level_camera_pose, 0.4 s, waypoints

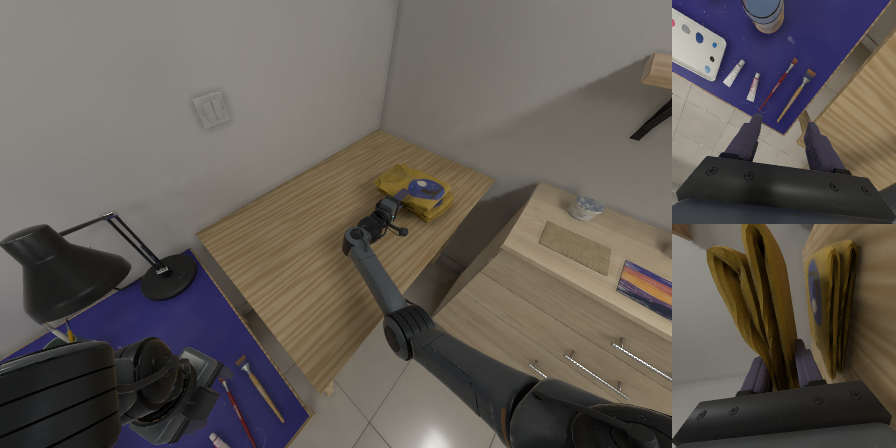R 250 569 614, 68 -3 74, 2 100 2, 31. L -216 487 22, 0 100 0, 36 0 93, 60. Base. Head -30 50. Camera 677, 0 77 64, 100 0 0
R563642403568497574502600502031 L446622256500600500536500593060 B500500500 E500500

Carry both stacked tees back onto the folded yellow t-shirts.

R563643406571496571503600503000 L446622256500600500535500594060
